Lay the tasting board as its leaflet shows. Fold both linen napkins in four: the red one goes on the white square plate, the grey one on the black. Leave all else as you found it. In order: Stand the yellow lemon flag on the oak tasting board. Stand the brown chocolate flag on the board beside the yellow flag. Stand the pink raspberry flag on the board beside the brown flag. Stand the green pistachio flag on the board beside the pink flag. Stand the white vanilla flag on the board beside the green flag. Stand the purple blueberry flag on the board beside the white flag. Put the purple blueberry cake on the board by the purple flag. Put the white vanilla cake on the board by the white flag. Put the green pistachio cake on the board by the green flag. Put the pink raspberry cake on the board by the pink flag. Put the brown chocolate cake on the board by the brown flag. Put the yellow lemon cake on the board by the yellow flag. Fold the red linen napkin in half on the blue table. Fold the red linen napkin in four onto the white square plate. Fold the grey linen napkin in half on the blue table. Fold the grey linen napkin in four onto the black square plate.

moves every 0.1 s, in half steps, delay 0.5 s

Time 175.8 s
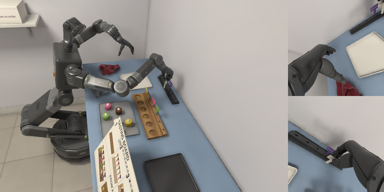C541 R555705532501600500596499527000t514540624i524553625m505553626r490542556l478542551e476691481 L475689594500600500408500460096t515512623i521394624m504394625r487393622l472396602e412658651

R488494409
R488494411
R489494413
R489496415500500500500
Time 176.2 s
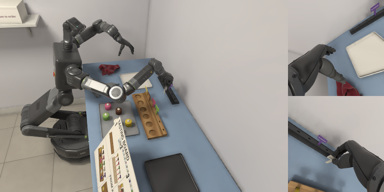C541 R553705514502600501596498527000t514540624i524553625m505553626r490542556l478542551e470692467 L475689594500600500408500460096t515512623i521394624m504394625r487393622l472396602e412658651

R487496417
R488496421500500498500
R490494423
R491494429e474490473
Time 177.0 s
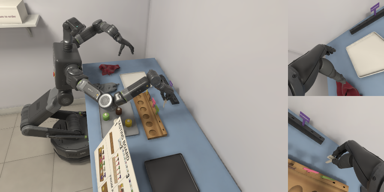C541 R549704477503600501596497528000t514540624i524553625m505553626r490542556l478542551e459692449 L475689594500600500408500460096t515512623i521394624m504394625r487393622l472396602e412658651

R492498457
R491500475
R485506490
R481512496
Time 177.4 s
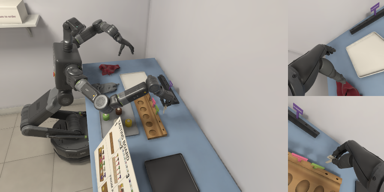C541 R547704463503600502596496528000t514540624i524553625m505553626r490542556l478542551e454690444 L475689594500600500408500460096t515512623i521394624m504394625r487393622l472396602e412658651

R479516497
R480514499
R482512498
hold
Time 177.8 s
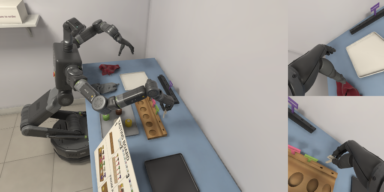C541 R546704454504600502596496528000t514540624i524553625m505553626r490542556l478542551e452690441 L475689594500600500408500460096t515512623i521394624m504394625r487393622l472396602e412658651

hold
hold
hold
hold
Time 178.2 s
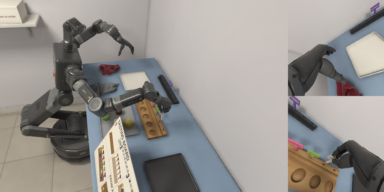C541 R543707453504600501596496528000t514540624i524553625m505553626r490542556l478542551e447691438 L475689594500600500408500460096t515512623i521394624m504394625r487393622l472396602e412659651

hold
hold
hold
R497506504
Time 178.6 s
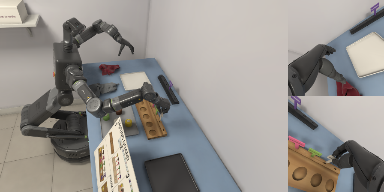C541 R542708453504600501596496528000t514540624i524553625m505553626r490542556l478542551e446691436 L475689594500600500408500460096t515512623i521394624m504394625r487393622l472396602e412659651

R495516505
R494516503
R498508500
R498504500
R498506502
R496506501
R496504501
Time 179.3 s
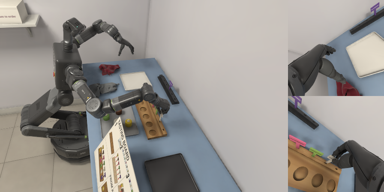C541 R541711453504600501596496528000t514540624i524553625m505553626r490542556l478542551e445691436 L475689594500600500408500460096t515512623i521394624m504394625r487393622l472396602e412659651

Rt502520491i497489495r500501500
hold
hold
R498502502
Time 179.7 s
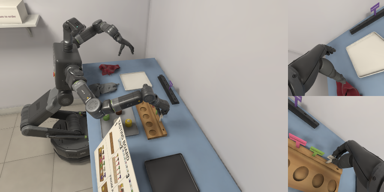C541 R542713453504600501596496528000t514540624i524553625m505553626r490542556l478542551e444691435 L475689594500600500408500460096t515512623i521394624m504394625r487393622l472396602e412659651

R498506502
R498508500
R498506500
hold
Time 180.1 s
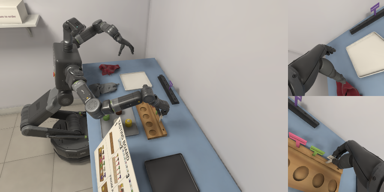C541 R541713453504600501596496528000t514539624i523553625m505553626r490542556l478542551e444691435 L475689594500600500408500460096t515512623i521394624m504394625r487393622l472396602e412659651

R496500502
hold
hold
Rt502516495i498493497m500492496
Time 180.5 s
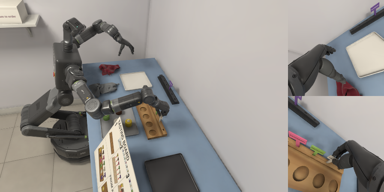C541 R542715453504600501596496528000t514539624i523553625m505553626r490542556l478542551e444691435 L475689594500600500408500460096t515512623i521394624m504394625r487393622l472396602e412659651

Rt500505498i499498499m500497498
Rt500499500i500501500m500501500
Rt500499500m500501500
Rt500499500i500502500m500502500
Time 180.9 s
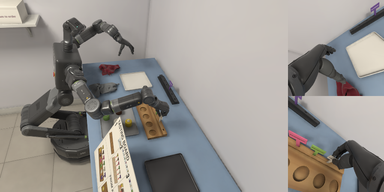C541 R542716453504600501596496528000t514539624i523553625m505553626r490542556l478542551e443691435 L475689594500600500408500460096t515512623i521394624m504394625r487393622l472396602e412659651

Rt500498500i500502500m500502500
Rt500495500i500505500m499507500r500499501l500499501
Rt501490500i500511500m500511500r500497503
Rm500510500r500498506l501498505
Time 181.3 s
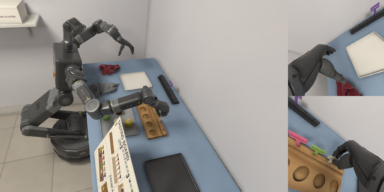C541 R542716453504600501596496528002t514537624i523554625m506554626r490542556l478542551e443691435 L475689594500600500408500460096t515512623i521394624m504394625r487393622l472396602e412659651

Ri501507500m501506500l501499504
Rr500500503l501498503
Rr500500502l500500504
Rr500500502l500500504
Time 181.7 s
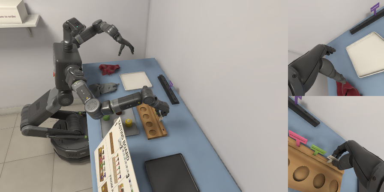C541 R542716453504600501596496528010t514534625i523558625m505559626r490542557l478541551e443691435 L475689594500600500408500460096t515512623i521394624m504394625r487393622l472396602e412659651

Rr500500502
Rr500500502
Rr500500502
hold
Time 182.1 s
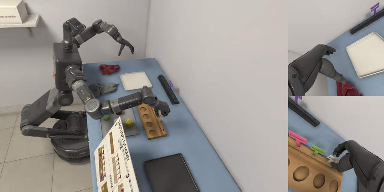C541 R542716453504600501596496528025t515527624i524567625m506567626r490540562l479539556e443691435 L475689594500600500408500460096t515512623i521394624m504394625r487393622l472396602e412659651

R498494500
R498480500
R496464501
R496456502
R499460504
R502474518
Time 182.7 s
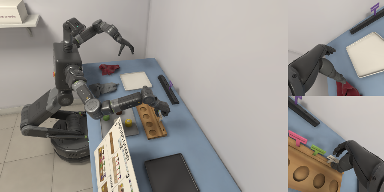C541 R542716453504600501596496528026t515526624i524567625m506568626r490540566l478539560e443691435 L475689594500600500408500460096t515512623i521394624m504394625r487393622l472396602e412659651

R507488535
R513494551
R516496558
R516496564
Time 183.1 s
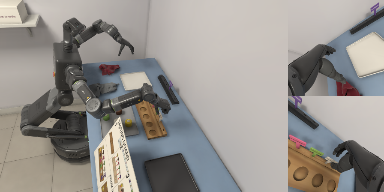C541 R541710453504600501596496528026t515526624i524567625m506568626r490540566l478539560e445691436 L475689594500600500408500460096t515512623i521394624m504394625r487393622l472396602e412659651

R517496568500500502500
R518496574
R520496578
R521496584
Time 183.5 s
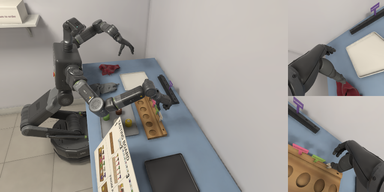C541 R544707461504600501596496528026t515526624i524567625m506568626r490540566l478539560e449691439 L475689594500600500408500460096t515512623i521394624m504394625r487393622l472396602e412659651

R521496584498502500500e538496547
R521496586
R522496588
R523498588500500502500
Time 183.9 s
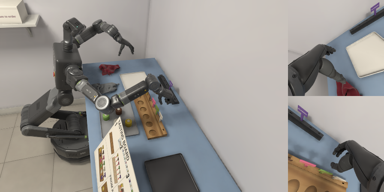C541 R548707475503600502596497528026t515526624i524567625m506568626r490540566l478539560e456693445 L475689594500600500408500460096t515512623i521394624m504394625r487393622l472396602e412658651

R524496588
R521496586
R521496584498502500500
R521496582
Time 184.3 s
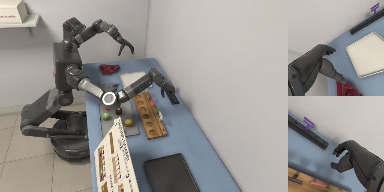C541 R553707492502600501596498527026t515526624i524567625m506568626r490540566l478539560e463693455 L475689594500600500408500460096t515512623i521394624m504394625r487393622l472396602e412658651

R520496580
R518496574
R517496572
R516496564
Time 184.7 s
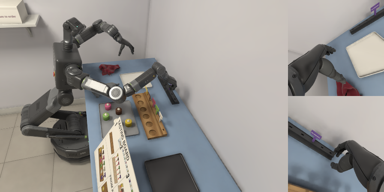C541 R558707510501600501596499527026t515526624i524567625m506568626r490540566l478539560e471692468 L475689595500600500408500460096t515512623i521394624m504394625r487393622l472396602e412658651

R514496561500502500500
R511496553
R510496543
R505496526
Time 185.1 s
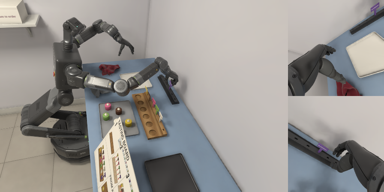C541 R563707526500600500596500526026t515526624i524567625m506568626r490540566l478539560e476689482 L475689595500600500408500460096t515512623i521394624m504394625r487393622l472396602e412658651

hold
hold
hold
R496506501
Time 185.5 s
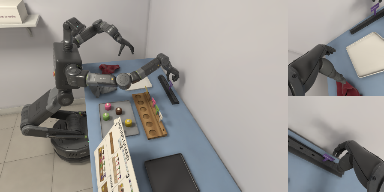C541 R567707538500600500597500526026t515526624i524567625m506568626r490540566l478539560e478686495 L475689595500600500408500460096t515512623i521394624m504394625r487393622l472396602e412658651

R496518502
R496528501
R496530501
R496528501
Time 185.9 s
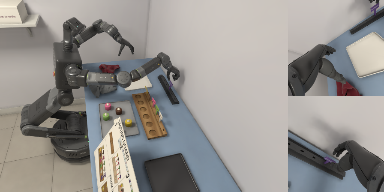C541 R567707540500600500597500526026t515526624i524567625m506568626r490540566l478539560e478685499 L475689594500600500408500460096t515512623i521394624m504394625r487393622l472396602e412658651

R494524501e501508492
R496512501e499502496
hold
hold
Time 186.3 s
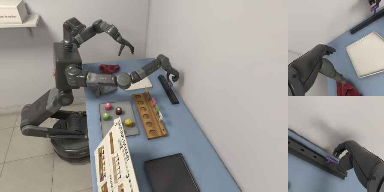C541 R567712540500600500597500525026t515526624i524567625m506568626r490540566l478539560e478687498 L475689594500600500408500460096t515512623i521394624m504394625r487393622l472396602e412658651

Rt500503500i500498500m500496500
R496498501t500505500i500496500m500494500
Rt500505500i500496500m500494500
Rt500505500i500496500m500494499
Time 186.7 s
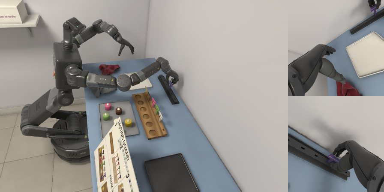C541 R567716540500600500597500525026t515526624i524567625m506568626r490540566l478539560e478690496 L475689594500600500408500460096t515512623i521394624m504394625r487393622l472396602e412658651

R496496501t500505500i500496500m500494500
Rt500505500i500496500m500495500
Rt500505500i500495500m500495500
Rt500505500i500495500m500494500
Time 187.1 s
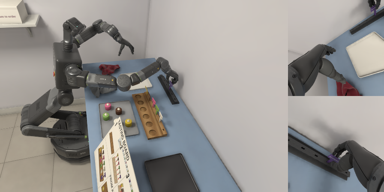C541 R567716540500600500597500526019t515530624i524565625m506563626r490540566l478539560e478690496 L475689595500600500408500460096t515512623i521394624m504394625r487393622l472396602e412658651

Rt500505500i500495500
Rt500501500i500495500m500499500
Rt500506498i499498499m500497498
Rt501514495i498496498m499493496r500501498l501500498
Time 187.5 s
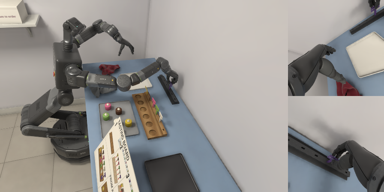C541 R567716540500600500597500526007t515536625i524560625m506556626r490540566l478539560e478690496 L475689594500600500408500460096t515512623i521394624m504394625r487393622l472396602e412658651

Rt502521492i498494497m499490495r500500497
Rt503522491i498491496m499489494r500500497l501500497
Rr500500497
Rt502520492r500500497l501500497
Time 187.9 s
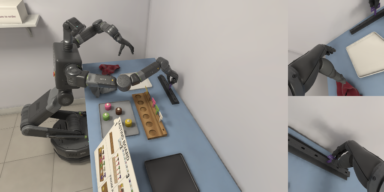C541 R567716540500600500597500526002t515537625i525555626m506553626r490540566l478539560e478690496 L475689594500600500408500460096t515512623i521394624m504394625r487393622l472396602e412658651

Rr500500497
Rr500500497l500500498
Ri498492497r500501497l500500498
R496494501
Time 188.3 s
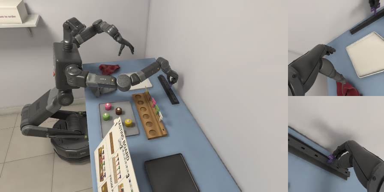C541 R567716540500600500597500526000t515540624i524555625m506553626r490540563l479539557e478690496 L475689594500600500408500460096t515512623i521394624m504394625r487393622l472396602e412658651

R496486501r500501498l500501498
R496474501
R496462502
R496458502r499501499l500501499
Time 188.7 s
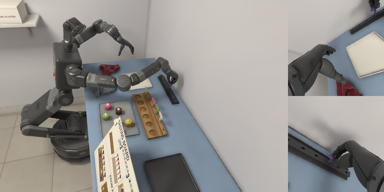C541 R567716540500600500597500526000t515540624i524555625m506553626r490540559l479539554e478690496 L475689594500600500408500460096t515512623i521394624m504394625r487393622l472396602e412658651

R496462501
R498468498
R498480500r500502499l500501500
R496490502
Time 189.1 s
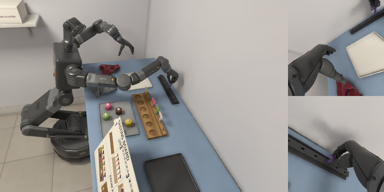C541 R567713540500600500597500525000t515540624i523555625m506553626r490541557l479540552e478689496 L475689594500600500408500460096t515512623i521394624m504394625r487393622l472396602e412658651

hold
R496496501
hold
hold
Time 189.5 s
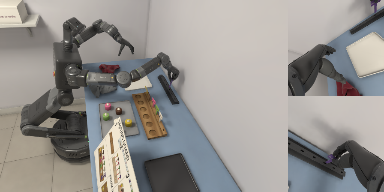C541 R567706540500600500597500526000t515540624i523555625m506553626r490542556l478541551e478684498 L475689594500600500408500460096t515512623i521394624m504394625r487393622l472396602e412658651

R494496483500498500500
R491496463
R489496445500498500500
R486496441
R486496435500496498500
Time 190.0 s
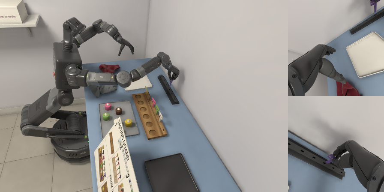C541 R567706540500600500597500526000t515540624i523555625m506553626r490543556l478542551e478684499 L475689594500600500408500460096t515512623i521394624m504394625r487393622l472396602e412658651

R487496431
R486494423500496500500
R483494419500496500500
R483494415500496498500t501520492i499492497
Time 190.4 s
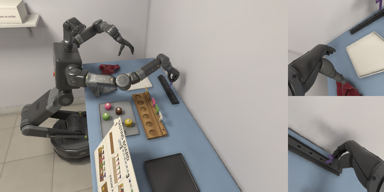C541 R566706532500600500596500527000t515540624i523555625m506553626r490543556l478542551e478685492 L475689594500600500408500460096t515512623i521394624m504394625r487393622l472396602e412658651

R485496413500496498500e478502440
R484494409500496500500
R484492407500496500500
R482494406500496500500
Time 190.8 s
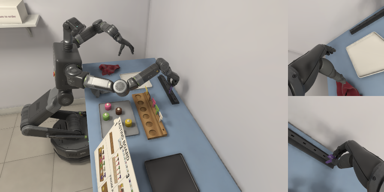C541 R563705517501600500596499529000t515540624i523555625m506553626r490543556l478542551e475688480 L475689594500600500408500460096t515512623i521394624m504394625r487393622l472396602e412658651

R482494406500496498500
R482494408500496498500
R484494409500496498500
R484494409500496500500
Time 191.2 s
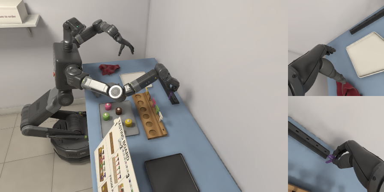C541 R561705499502600500595498532000t515540624i524555625m506553626r490543556l478542551e471689468 L475689594500600500408500460096t515512623i521394624m504394625r487393622l472396602e412658651

R482494410500494500500
R483494414
R483494419500496498500
R486496421
